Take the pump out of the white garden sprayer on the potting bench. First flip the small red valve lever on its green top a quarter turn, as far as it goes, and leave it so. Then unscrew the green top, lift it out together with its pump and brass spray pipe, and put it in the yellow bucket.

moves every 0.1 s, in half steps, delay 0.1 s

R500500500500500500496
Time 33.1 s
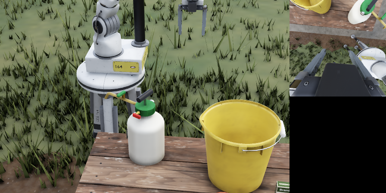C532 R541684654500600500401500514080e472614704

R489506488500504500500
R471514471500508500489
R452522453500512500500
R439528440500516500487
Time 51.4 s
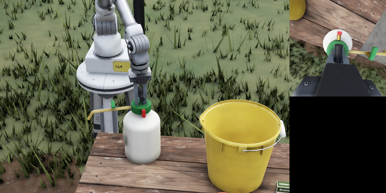C532 R489736608500600500400500490021e458625672

R500500500500562500500
R500500500500554500500
R500500500500542500500
R500506500500524500500
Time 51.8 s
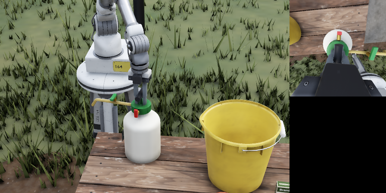C532 R489736608500600500406500535021e461624674

R500512500
R500520500
R500526500
R500532500
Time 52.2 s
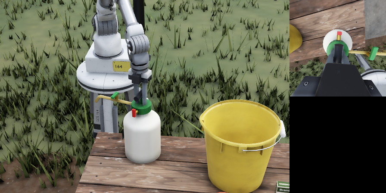C532 R489736608500600500410500544021e462625673

R500536500
hold
R499538502
hold
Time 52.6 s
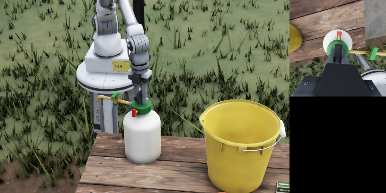C532 R489736608500600500410500544021e462625673

hold
R499544502
R499548502501500498500
R499550502501494498500
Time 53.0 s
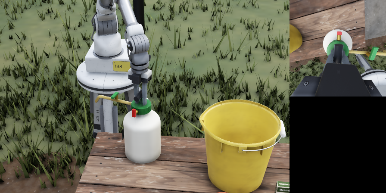C532 R489736608500600499410500544021e462625673

R499550502502488501500
R499550502502484501500
R499550502502480501500
R499550502502476501500
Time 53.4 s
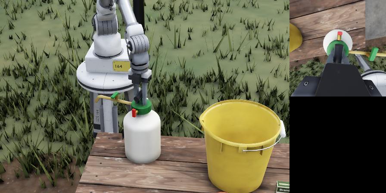C532 R489736608500600499409500541021e461625673

R499550502502476501500
R499550502502474501500
R499550502502472501500
R499550502502470501500
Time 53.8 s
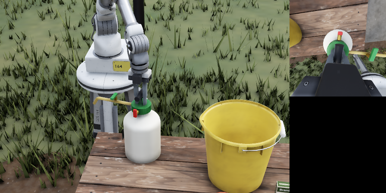C532 R489736608500600499406501533021e461625673

R499550502502466501500
R499550502502458501500
R499550502502454501500
R499550502502452501500
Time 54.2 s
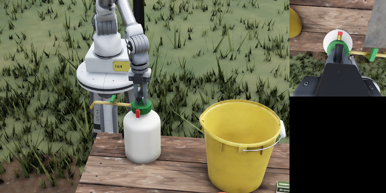C532 R489736608500600499401501510021e459625672

R499550502502456501500
R499550502502472501500
hold
hold
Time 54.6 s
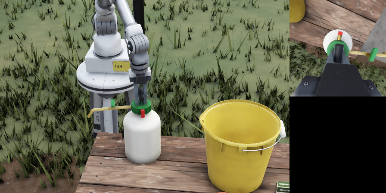C532 R489736608501600499401501487021e458625672

R499538502502470501500
R500528500502440501500
R500516500502414501500
R502506501501396503500
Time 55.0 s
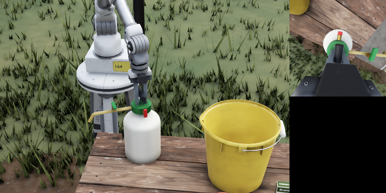C532 R489736608501600500406500467021e456625671

R502502501501390503500
R502502501499388502500
R502502501500388500500e468510483
R502500501500390500500
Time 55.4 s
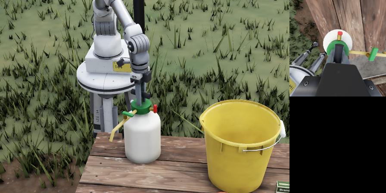C532 R489735608500600500468500405021e448627669

R502500501500390500500
R502500501500392500500
R501500503500394500500
R501498503500392500500
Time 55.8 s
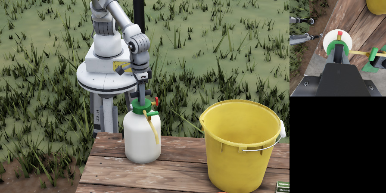C532 R489735608500600500548500412021e442629666

R501498503500392500500
R501500503500396500500
R501500503500410500500e468520483
R499500502500430500500
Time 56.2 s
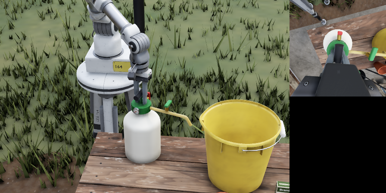C532 R489735609500600500594500465021e437632664

R500500500501462498500
hold
hold
R500500500500500500510
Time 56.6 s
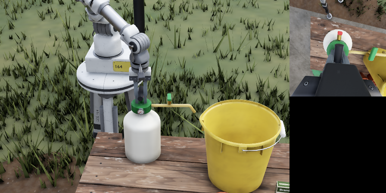C532 R489735609500600500600500498021e433634662

R500500500500500500507
hold
hold
R499500502
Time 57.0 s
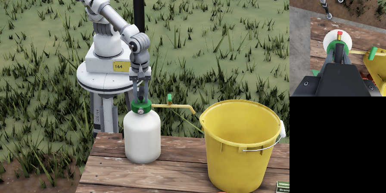C532 R489735609500600500600500498028e433634662

R501492503
R501482506499500497500
R501476513499500487500
R504476519499500476500
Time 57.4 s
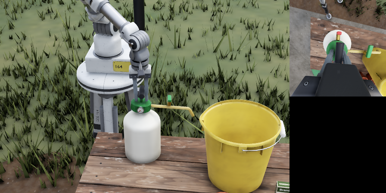C532 R489732610502600500600498498028e433633663

R504482522501500469500
R504488519501500467500
R505494511500500464500
R505496503500500464500
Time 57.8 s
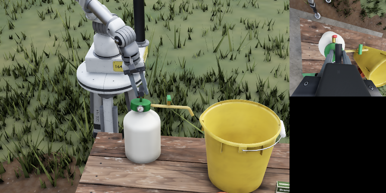C532 R490729614525597499597475497028e422631670

R504498501500500464500
R504498501498500463500
R504498498498500463500
R503498499500500464500
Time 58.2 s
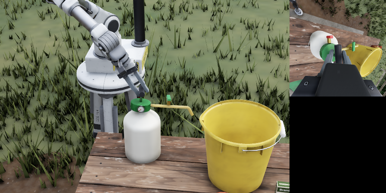C532 R492728614553585498585447498028e402642671

R504498501501500467500
R504498501500500471500
R503498499499500476500
R500498500499500480500
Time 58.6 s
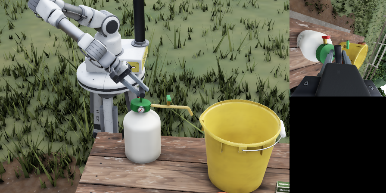C532 R493727614569572498572431498028e391653671

R500498500501500488500
hold
hold
R500502500500500500472
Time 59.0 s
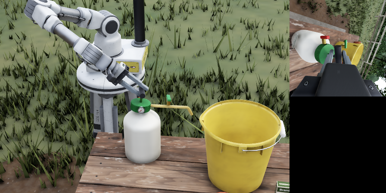C532 R493727614574567498567426498028e386659672

hold
hold
R499500504
hold
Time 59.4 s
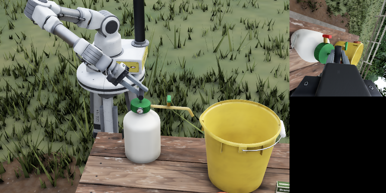C532 R493727613575567498567425498021e386660671

hold
R498498499503500495500
R499494494502500489500e481538497
R500492493503500488500
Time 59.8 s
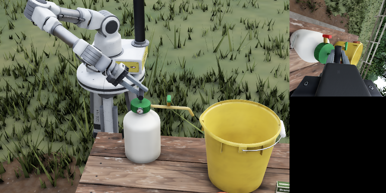C532 R493727613576565498565424498021e386661671

R499492494501500491500e482538498
R499490497
R499484497499500497500
R501478498
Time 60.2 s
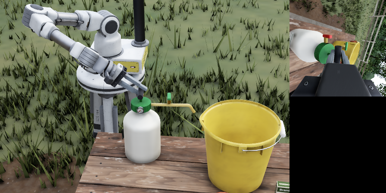C532 R492725612579561499561421497021e382668671

R500474500
R499474502
R500478500
R500486500
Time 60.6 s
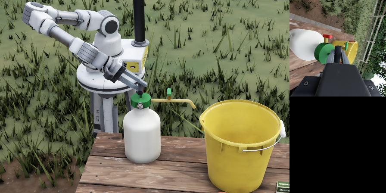C532 R492720612579561499561421497021e382666672

hold
hold
hold
R500482500
R500460500
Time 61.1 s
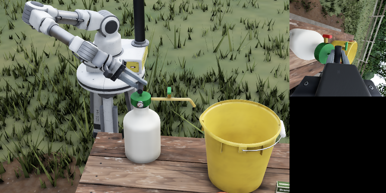C532 R492719612579561499561421497021e382665672

R500436500
R501418498
R501404498
R506394499501502498500
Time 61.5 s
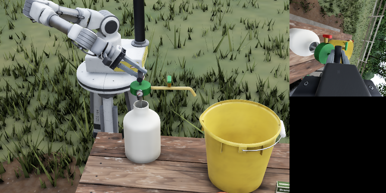C532 R493703612579561499561421497021e384660675

R521400497505508496500
R540410493509514494500
R550426490514522493500
R553438489517528492500
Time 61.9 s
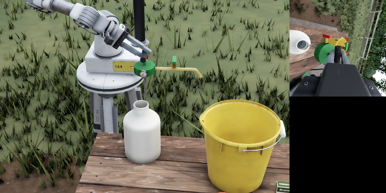C532 R499683611581559496558420488021e389650677

R553448489517530492500e544444517
R554454488519532493500e548444518
R552460487520532492500e547450517
R549462487518532491500e548454518
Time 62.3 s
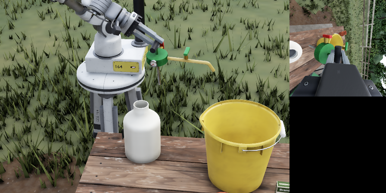C532 R510672608581556485549420464021e399638680

R549466487518532491500e550456519
R549468487519532493500e554456519
R547472488519530493500e559458520
R545474487520532492500e562460522
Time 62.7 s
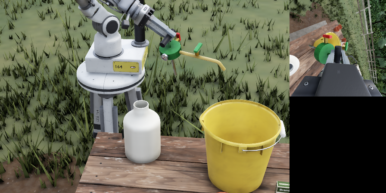C532 R521665605579555473533425443021e410628684

R546476485518532491500
R546478485517530492500
R546482485519530493500
R546484485519532493500
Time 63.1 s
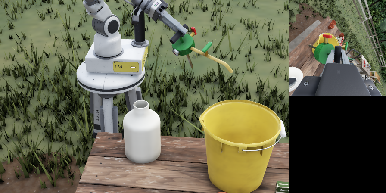C532 R531660602575555463513433426021e424620688

R546486485517532492500
R544490484517532492500
R543494483520532492500
R543496483520532492500
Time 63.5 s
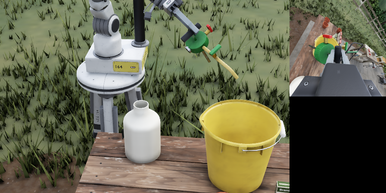C532 R541658598568558454490445417021e441615692

R542500484517530492500
R543506483517530492500
R540512483518532491500
R538518482520532492500
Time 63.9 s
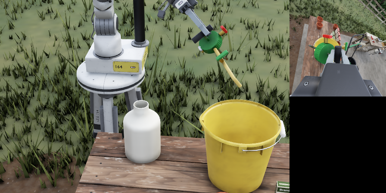C532 R552659594558562447465460415021e456615690

R535522483520532492500
R531528482518530491500
R527532484518530491500
R525534483519532493500
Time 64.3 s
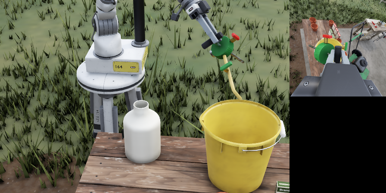C532 R558664591550566444446473420021e464618686

R523538484519532493500
R517542485518530491500
R513544487518532491500
R513544487519532493500
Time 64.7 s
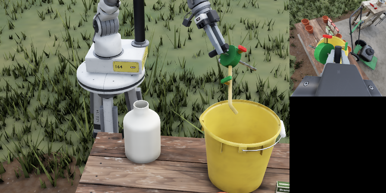C532 R563675587539573443425490435021e476624681

R511548488519530493500
R506546487517528492500
R504528493509518494500
hold
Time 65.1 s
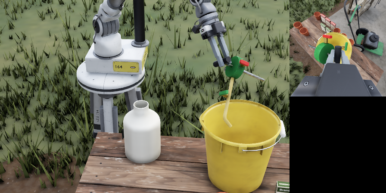C532 R565683584531578446413500450021e482628678

R499498502500500500500
hold
R500500500
R498502499500502500500
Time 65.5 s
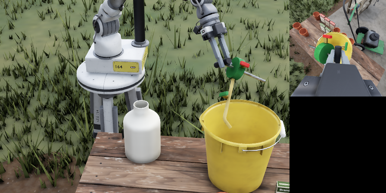C532 R565684584531578446413500451021e483629677

R499512497504508498500
R502524494509514497500
R504538491513522494500
R504548491516526494500
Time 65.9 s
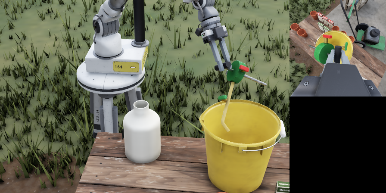C532 R565688583528580447409504458021e484631676

R502552489516528494500
R498556489516530494500
R501558491516530494500
R499562490517528492500
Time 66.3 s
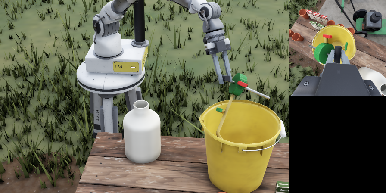C532 R565702581519586454402513483021e492640670

R498570492514526493500
R498576492514526493500
R501586491512520496500
R499594490509514497500
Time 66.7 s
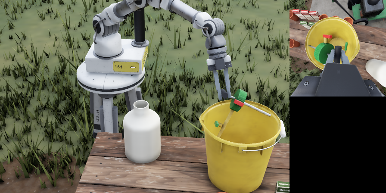C532 R565716579516590460402518502021e495646666

R500588493
R498580492
R500568493
R501552496
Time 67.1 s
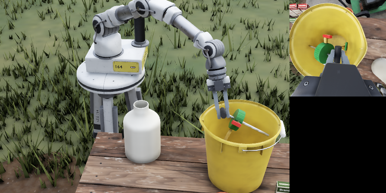C532 R565736577515591462402519506021e499654662

R501534498
R501520498
R500510500
hold
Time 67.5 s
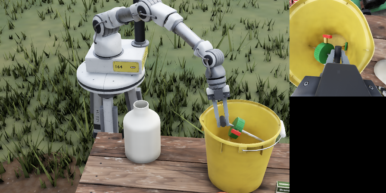C532 R565743576515591462402519506021e500658660

hold
hold
R500498500500502500510
R500498500500502500508
hold
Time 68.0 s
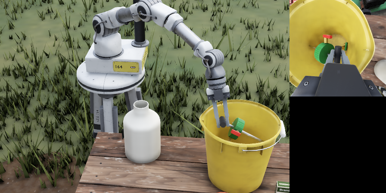C532 R565743576515591462402519507030e500658660

hold
R500502500500500500506
hold
hold
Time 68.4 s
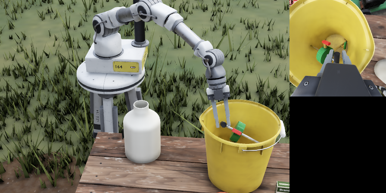C532 R565743576515591462402519507033e500659660

hold
R499498502
R497484505
R495468511
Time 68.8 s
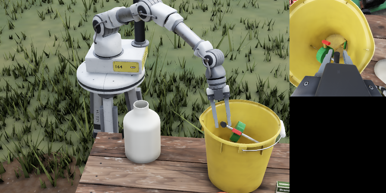C532 R565742577515591462402519507035e500657661

R493448517500500500503
R492432519500500500518
R492418519
R493412517500500500521
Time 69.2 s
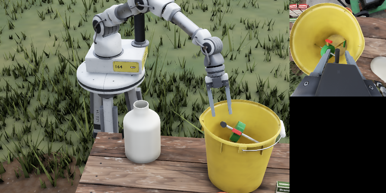C532 R563730580515591461402519507053e498651664

R497416512
R497422508502500501513
R498438506
R498450503500500500500
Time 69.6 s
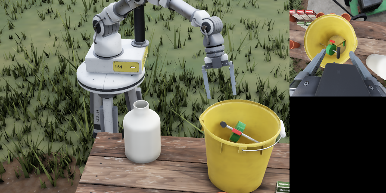C532 R563710583515591462402519507080e494643669

R499472502
hold
hold
hold
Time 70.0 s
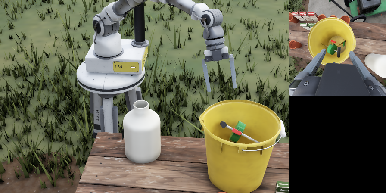C532 R562707583515591462402519507080e494642669

hold
hold
hold
hold
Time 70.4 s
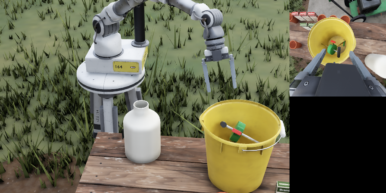C532 R562707583515591462402519507080e494642669

hold
hold
